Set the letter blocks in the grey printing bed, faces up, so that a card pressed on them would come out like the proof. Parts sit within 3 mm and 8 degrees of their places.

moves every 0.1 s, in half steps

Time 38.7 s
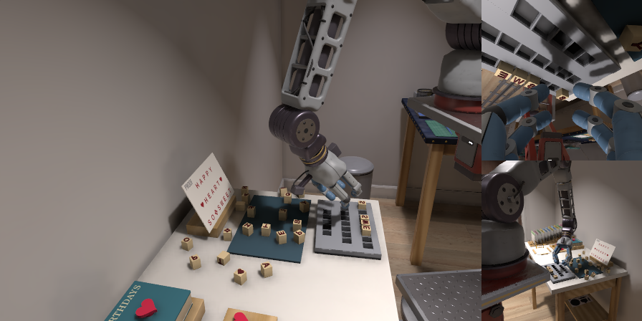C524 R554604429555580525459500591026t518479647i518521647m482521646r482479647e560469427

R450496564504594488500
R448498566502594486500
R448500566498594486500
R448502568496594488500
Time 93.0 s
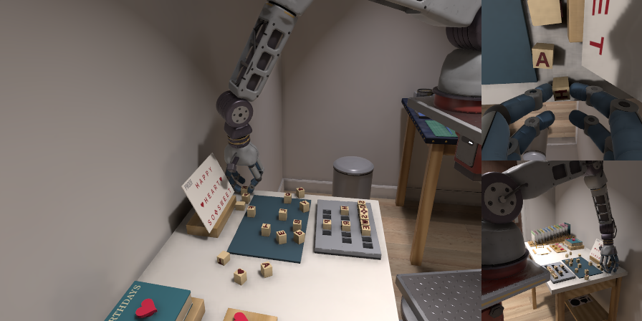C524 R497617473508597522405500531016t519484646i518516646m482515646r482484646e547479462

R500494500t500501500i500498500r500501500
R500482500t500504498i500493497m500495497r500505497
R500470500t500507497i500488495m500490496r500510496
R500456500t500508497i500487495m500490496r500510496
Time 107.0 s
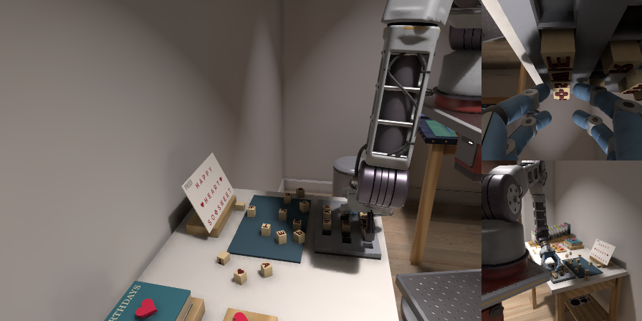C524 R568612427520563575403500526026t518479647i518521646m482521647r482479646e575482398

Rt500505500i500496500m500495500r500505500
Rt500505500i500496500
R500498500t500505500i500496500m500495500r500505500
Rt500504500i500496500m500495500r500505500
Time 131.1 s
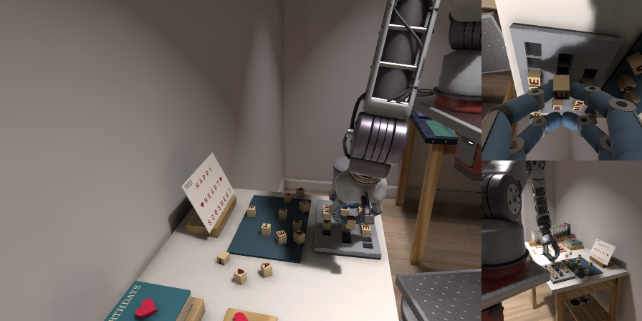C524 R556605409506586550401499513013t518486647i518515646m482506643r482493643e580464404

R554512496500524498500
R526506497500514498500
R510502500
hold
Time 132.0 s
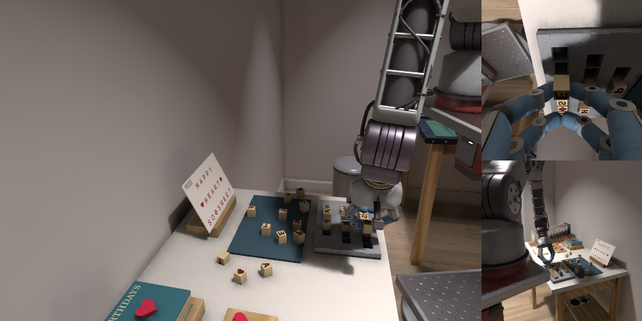C524 R563608408513586549403501525013t518486647i518515646m482506643r482493643e581466402

R500524500
R500524500
R500520500
R500516500
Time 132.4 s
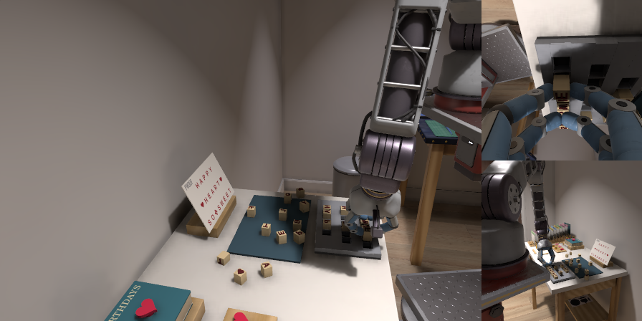C524 R564613408513587548403501525013t518486647i518515646m482506643r482493643e579470401

R500512500
hold
R500502500
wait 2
R500502500t500505498i500493497m500498499r500502499
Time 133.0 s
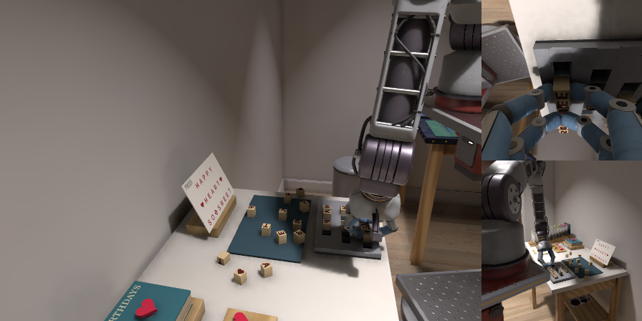C524 R564614408513587548403501525013t518486646i518515646m482506643r482493643e579471400

R500504500t500501500i500499500m500499500r500501500
R500502500t500499500i500501500m500501500r500499500
hold
R500500500t500499500i500501500m500501500r500499500
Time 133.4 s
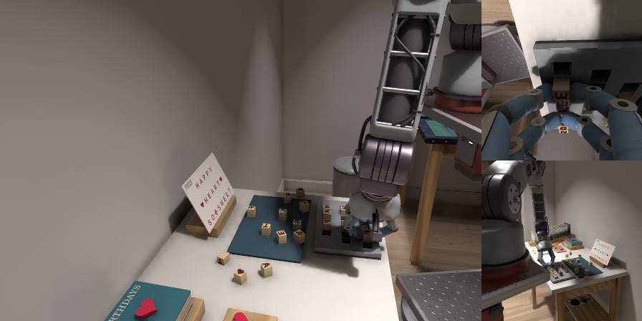C524 R563614408513587548403501525016t518484647i518516646m482507644r482492644e579471400

R500498500t500499500i500502500m500502500r500498500
R500490500t500495499i500506500m500506500r500494500
R500482500t500495500m500510502r500491502
R500472500i500503500m500510502r500491502
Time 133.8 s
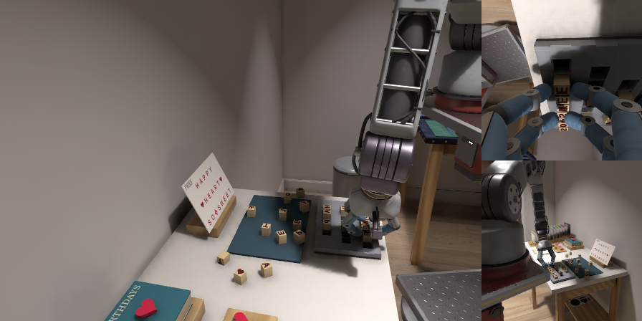C524 R563612408513587548403501525024t518480646i518520646m482512644r482487644e579469401

R498468500500496500500t500499500m500508502r500493502
R486472498498486500500
R470480495496472502500m500503501r500497501
R446480492492450502500
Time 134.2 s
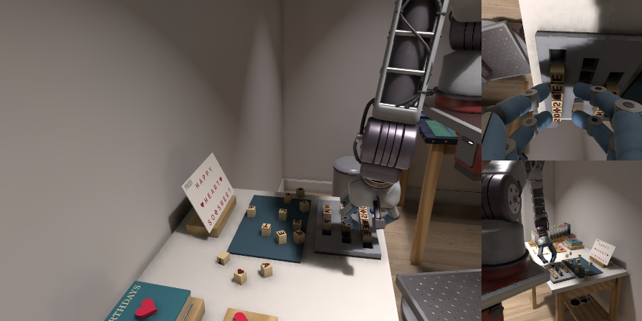C524 R560607407508587548401501515026t518479646i518521646m482520646r482480646e581465402

R425472485488430500500
R409470475486416498500
R401474465484408497500
R399478459486406492500
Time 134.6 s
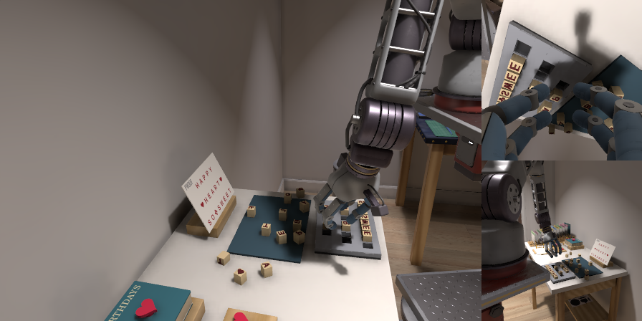C524 R543602403485592537408501461026t518479646i518521646m482521646r482479646e582459407

R398482457486406490500
R405490459488412490500
R411494461490418490500
R419498465494426490500
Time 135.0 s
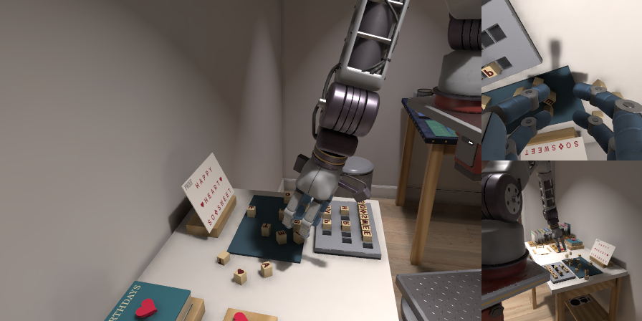C524 R523599394476596516448501415026t518479646i518521646m482521646r482479646e577458413

R425500471496432490500
R429504474496436490500
R431508478498438490500
R431510482500436490500
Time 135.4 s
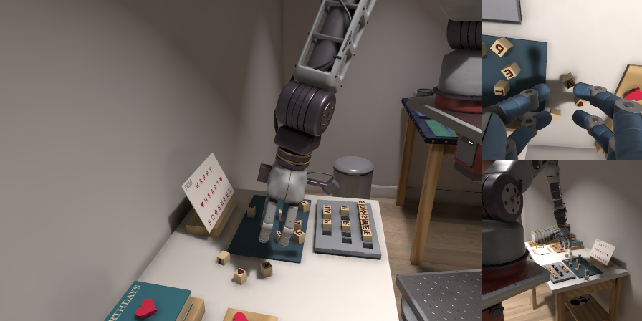C524 R508600388479598503491501400026t518479646i518521646m482521646r482479646e570464417

R431514486500436490500
R428516492502432490500
R424522501504424488500
R422528511506418488500
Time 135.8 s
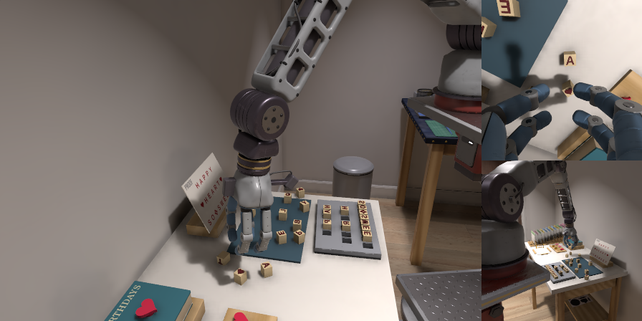C524 R494603386487599496537501407026t518479646i518521646m482521646r482479646e561475421

R429532522506420488500
R439530530508426492500
R457522529508442494500
R473516521506460496500
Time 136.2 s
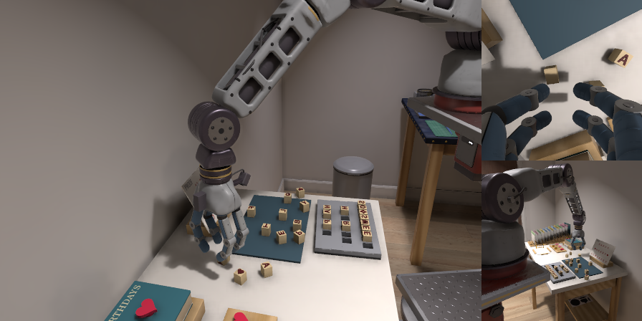C524 R481609391497600496578500437026t518479646i518521646m482521646r482479646e553491425

R486508510502480498500
R496504504
hold
hold
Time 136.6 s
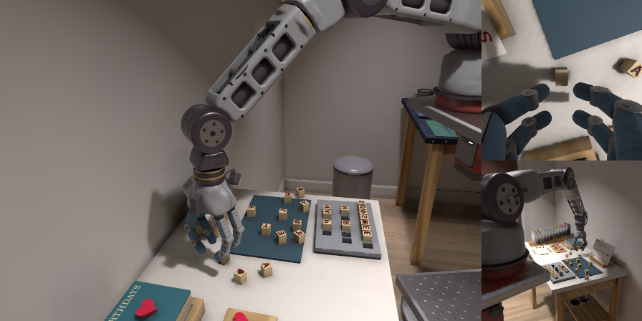C524 R480610392498600497583499444026t518479646i518521646m482521646r482479646e552493426

R500512498
R502526498
R502538500
R500538500
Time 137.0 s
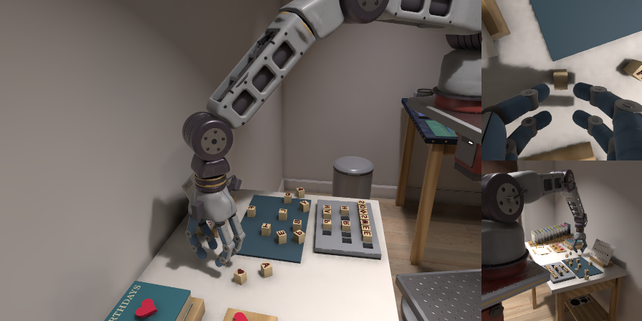C524 R480615392498600497583500444026t518479646i518521646m482521646r482479646e551497425

R500530500
R500520500
R500508500
hold
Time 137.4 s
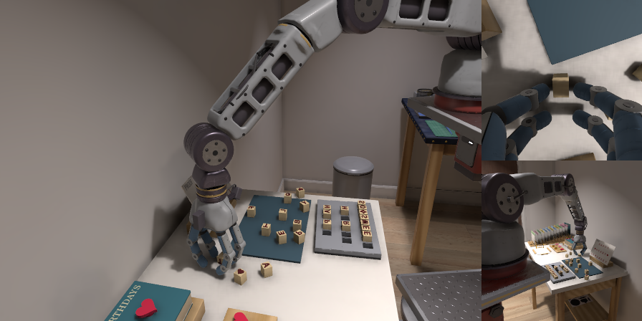C524 R480619392498600497583500444026t518479646i518521646m482521646r482479646e551500425

hold
hold
R500502500t500503500i500497500m500497500r500503500
R500502502t500504500i500495500m500496500r500504500
Rt500504500m500496500r500504500
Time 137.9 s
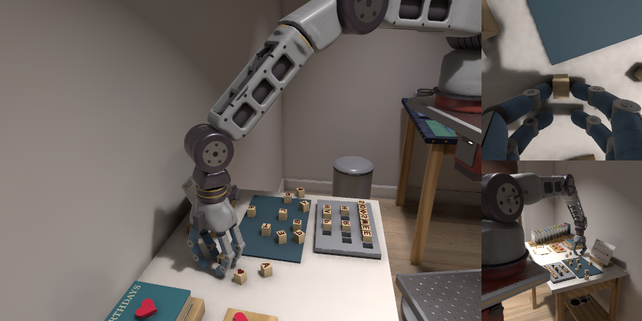C524 R480619392498600497583500444020t518482646i518518646m482518646r482482646e551501425

Rt500504500i500495500m500495500r500504500
R500498500t500504500i500495500m500496500r500504500
R500494500t500501500i500499500m500499500r500501500
R500484500t500503498i500494497m500496498r500505498
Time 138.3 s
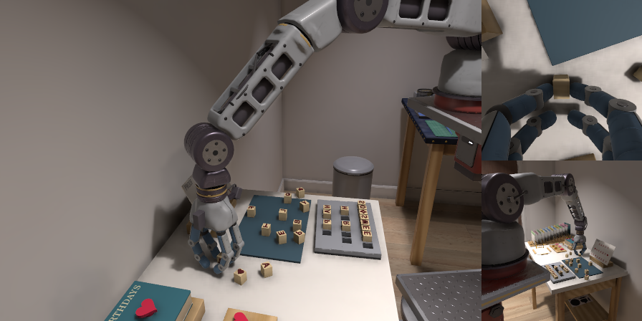C524 R480619393498600497583500444016t518484647i518516647m482514646r482485646e551500425

R500470500t500507497i500489495m500491496r500509496
R500454500t500508497i500487495m500489496r500511496
R502448498500502502500t500508497i500489496r500507497
R510450498496508504500t500509497i500488496r500505499
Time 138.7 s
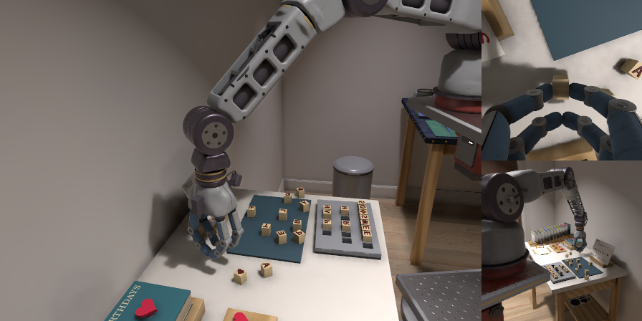C524 R480610392497600497582500443013t518485646i518514646m482506643r482493643e552493425

R522452495490518508500
R542438487481534517500
R557424476475544523500
R559432472479542523500
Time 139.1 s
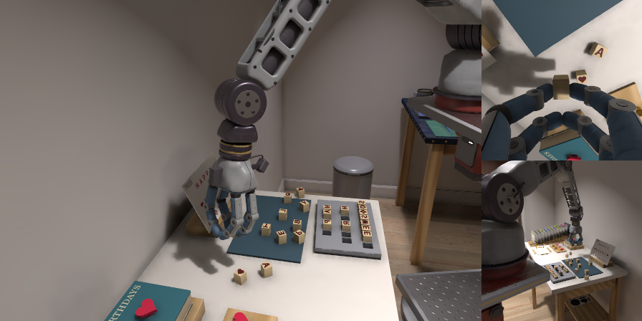C524 R489596389482597485566501425013t518485646i518515646m482507644r482494644e559472427

R551456472485534519500
R545470470488528514500
R541470473489528516500
R539476475490526514500
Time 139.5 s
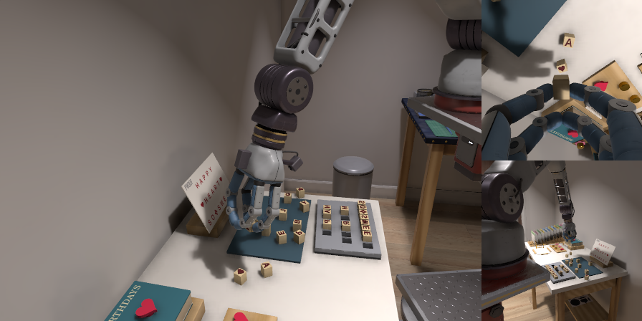C524 R497590383467593483549501413013t518485646i518515646m482507644r482494644e569459424

R533486481492520512500
R526494485494514508500
R518500489496510506500
R512500494
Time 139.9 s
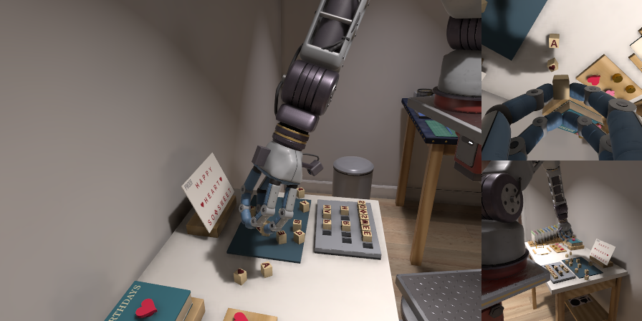C524 R502588380461590483541501409013t518485646i518515646m482507644r482494644e573455421

hold
hold
hold
R500500500
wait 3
R504502502500510500500
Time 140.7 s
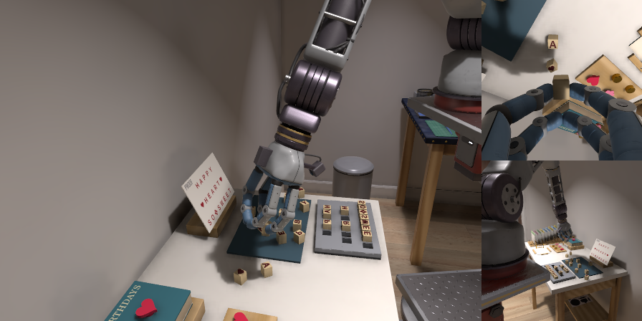C524 R502588380460590483540501408013t518485646i518515646m482507644r482494644e574455420

R508506504500520500500
R516514505500532500500
R522520509500542500500
R530524513500552502500
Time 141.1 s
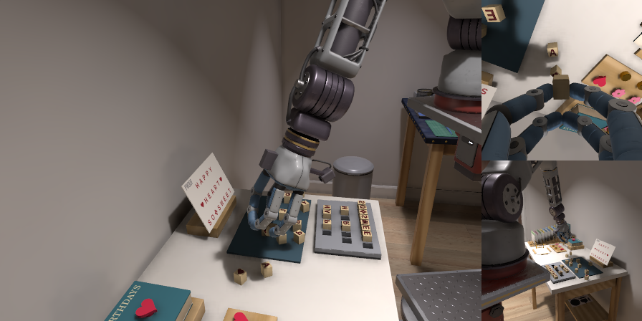C524 R505591381458590491521501402013t518485646i518515646m482507644r482494644e575456417

R535526515500556506500
R541528515500552512500
R545530514501546518500
R549532514503536524500
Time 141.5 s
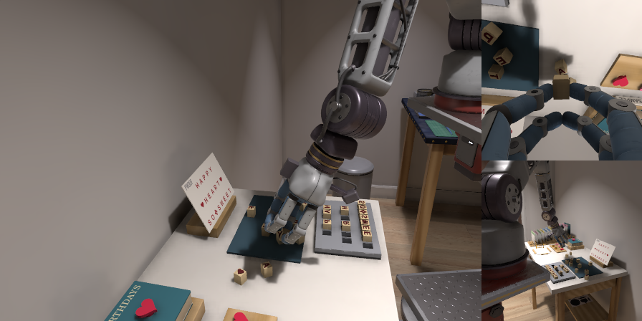C524 R513596385451587508486501401013t518485646i518515646m482507644r482494644e579459410

R548532512505524530500
R548532510507512534500
R546528508507504536500
R542526507507500534500
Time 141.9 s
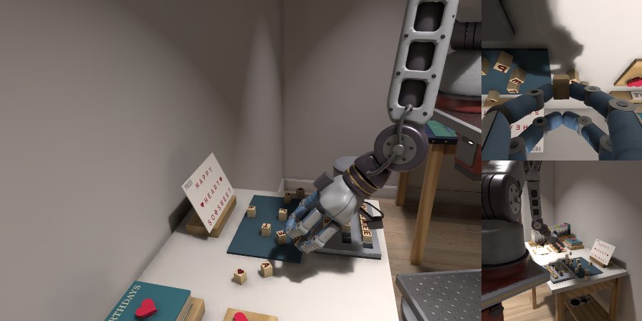C524 R522602388434573517475501403013t518485646i518515646m482507644r482494644e584466398

R536522507505500530500
R526516505505500522500
R516510503502500514500
R508506502502500508500
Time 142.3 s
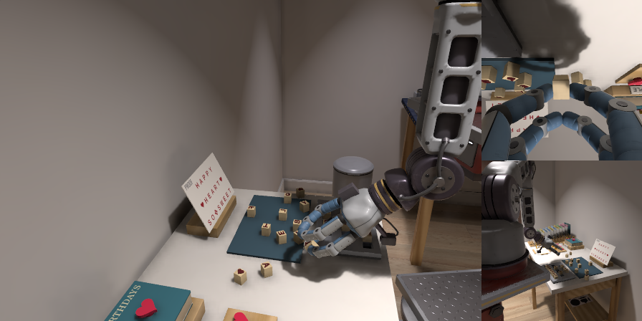C524 R527605389423561519476500403013t518485646i518515646m482507644r482494644e587474391

hold
hold
hold
R500512500t500508497i500489496m500497499r500502499
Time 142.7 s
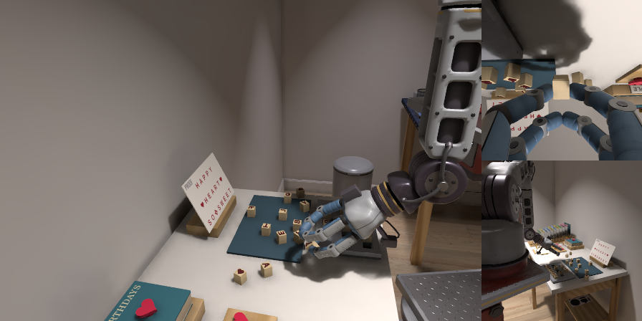C524 R528605389422560520475500403013t518485646i518515646m482507644r482494644e588475390

R500526500t500506498i500491497m500499500r500500499
R500540500t500505498i500493498m500501500r500498500
R500540500t500504499i500494499m500502501r500498501
R500534500i500495499m500503501r500497501
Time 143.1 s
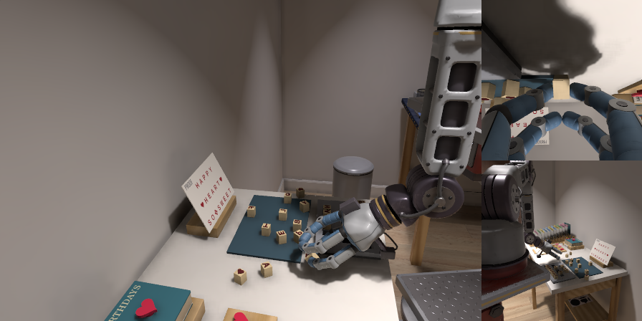C524 R528613389422560520475500403014t518485646i518515647m482508644r482492644e586481388

R502520500t500503499
R506512498i500495498m500502501r500498501
R510506498m500502501r500498501
R512506498t500503499i500496499
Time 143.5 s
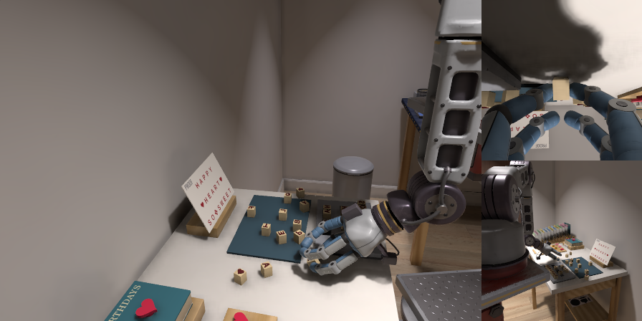C524 R529615388422560520475500403014t518485647i518515647m482510645r482489645e586484387

R512504498i500497499
R512506498m500501500
R510506498r500499500
R508506498t500502499
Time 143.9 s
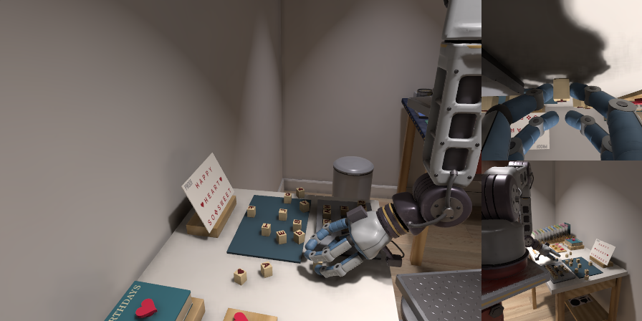C524 R531616388422560520475500403015t518485647i518516647m482511645r482488645e588485386

R506502498
R504502498
hold
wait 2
R500502500t500501500i500498500
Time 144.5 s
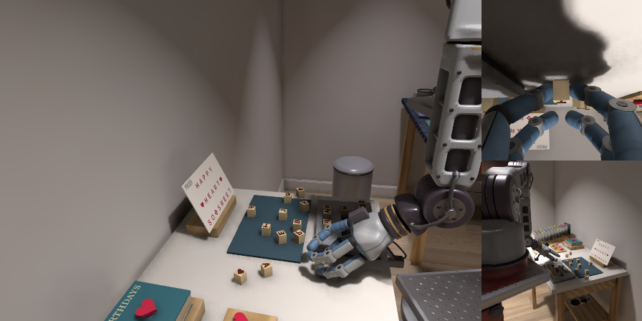C524 R532617388422560520475500403015t518484646i518515647m482512645r482488645e588485385

Rt500501500i500500501
Rt500499500i500501500m500501500r500499500
R500498500
Rt500498500i500501499m500502500r500498500
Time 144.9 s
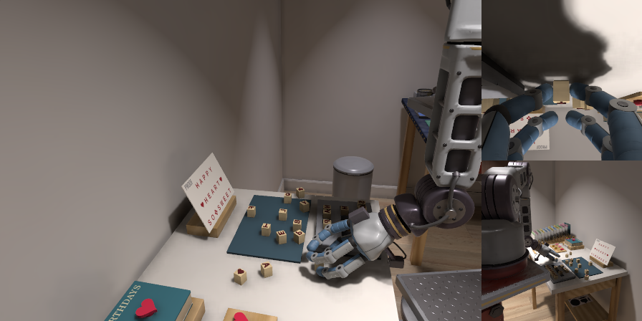C524 R532617388422560520475500403017t518483647i518517647m482512645r482487645e588485385

R500494500i500502500m500502500r500498500
R500484500t500496500i500505500m500505500r500495500
R500470500t500497500i500504500m500507501r500494501
R500460500
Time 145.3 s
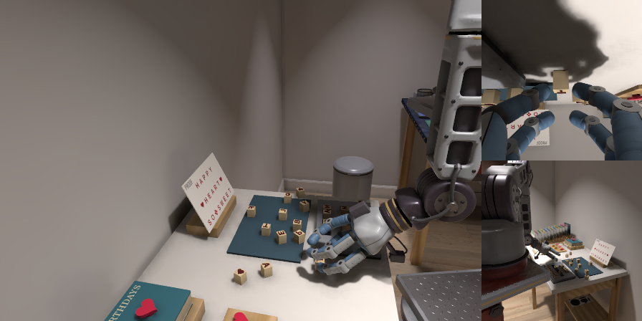C524 R532613388422560520476500403025t518480647i518521647m482518646r482482646e589482386

R500454500500502500500m500504501r500496501
R498468502500512496500
R496486500498526494500
R494496500496548490500m500501500
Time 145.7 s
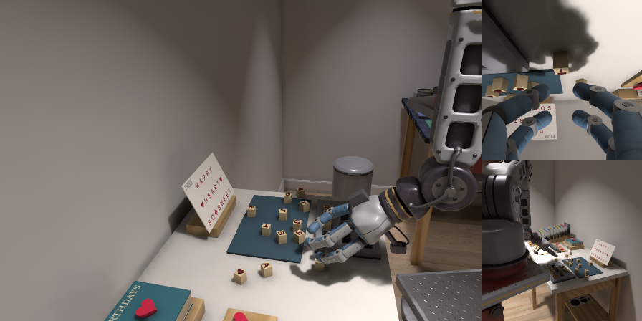C524 R531607388427562528464500407026t518479647i518521647m482520647r482479646e590476388

R496496500494566486500
R496496500487580484500
R496500502485586484500
R498500504484588487500
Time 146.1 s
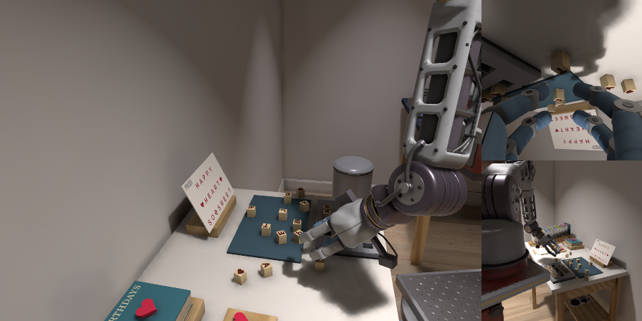C524 R531607389458572555420499440026t518479647i518521647m482521647r482479646e587478389

R498502506482590487500
R500502508478590491500
R500504506478588495500
R504504506480582499500
